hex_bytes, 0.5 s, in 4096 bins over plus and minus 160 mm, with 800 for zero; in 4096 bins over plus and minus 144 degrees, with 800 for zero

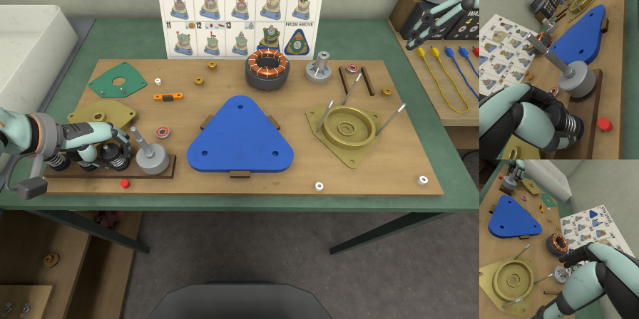R 303 214 296, 0 100 0, -81 0 58, 81, tips 13 -10 103, 18 89 104, 3 90 105. L -239 384 221, 0 100 0, -65 0 -76, 21, tips 13 -21 105, 20 -55 105, 5 -54 105. Base. Head 0 46. Camera 1240, 0 87 49, 100 0 0

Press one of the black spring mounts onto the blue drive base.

8008008008008008000008008008008008008008008008007FA7E4744800800800EC27FE7E67F68008167F97F881C7F8800800800800800
